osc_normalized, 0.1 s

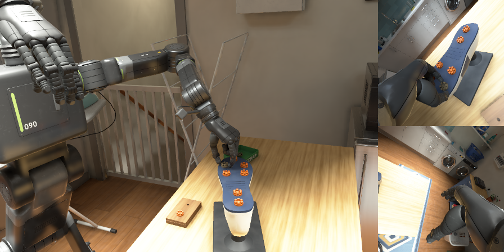R 441 -152 1359, 0 0 -100, 100 0 0, 96, tips 15 -12 123, 21 106 124, 4 106 125, -13 107 122, -28 104 102. L 456 327 1018, 0 1 -100, -100 -2 0, 14, tips 15 -26 124, 15 -67 125, 6 -43 69, -10 -39 61, -22 -40 55. Base. Camera 949 -421 1480, -60 72 -35, 78 62 -6

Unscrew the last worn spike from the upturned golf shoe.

[0.000, 0.000, 0.000, 0.000, 0.000, 0.000, -1.00, 0.000, 0.000, 0.000, 0.000, 0.000, 0.000, 0.000, 0.000, 0.000, 0.000, 0.000, 0.000, 0.000, 0.000, 0.000, 0.001, -0.005, 0.000, 0.001, 0.012, -0.213, 0.70, 0.000, 0.000, 0.000, 0.000, 0.000, 0.000, 0.000, 0.000, 0.000, 0.000, 0.000, 0.000, 0.000, 0.000, 0.000, 0.000, 0.000, 0.000]
